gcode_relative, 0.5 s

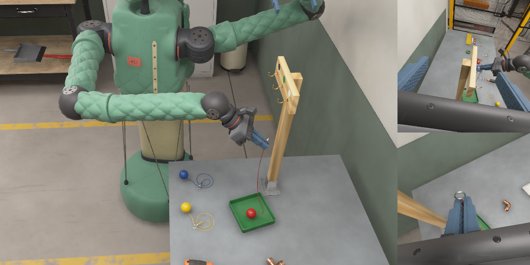R 711 516 407, 9 78 -61, 99 -12 0, 3. L 392 581 718, 90 22 -38, 21 -98 -8, 110. Camera 1574 377 1279, -71 -6 -70, -10 99 2

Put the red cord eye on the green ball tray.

T1 G91 G1 X-8.7 Y2.6 Z-87.3 A-1.4 B0.3 C-4.9 S0.0
T2 G91 G1 X0.4 Y-0.4 Z0.0
